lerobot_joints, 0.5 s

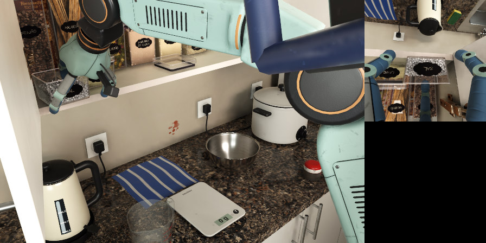R joints -22 13 67 -13 54 -44, 620 191 494, 68 10 -73, 24 91 34, 97, tips 0 -69 147, 60 34 147, -28 16 147. Torso joints 318. Camera -46 415 719, 71 -56 -43, -62 -78 -2
{"j1.pos": -21.5, "j2.pos": 13.2, "j3.pos": 66.7, "j4.pos": -12.7, "j5.pos": 53.9, "j6.pos": -43.8, "grip.pos": 69, "thumb_x.pos": 0.0, "thumb_y.pos": -68.9, "thumb_z.pos": 146.7, "index_x.pos": 59.7, "index_y.pos": 34.5, "index_z.pos": 146.6, "middle_x.pos": -28.0, "middle_y.pos": 16.3, "middle_z.pos": 146.9, "t1.pos": 317.9}

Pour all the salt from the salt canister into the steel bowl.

{"j1.pos": -22.3, "j2.pos": 23.3, "j3.pos": 49.2, "j4.pos": -16.8, "j5.pos": 61.4, "j6.pos": -38.9, "grip.pos": 68, "thumb_x.pos": 0.0, "thumb_y.pos": -69.0, "thumb_z.pos": 146.6, "index_x.pos": 59.8, "index_y.pos": 34.1, "index_z.pos": 146.8, "middle_x.pos": -28.2, "middle_y.pos": 16.5, "middle_z.pos": 147.0, "t1.pos": 317.9}
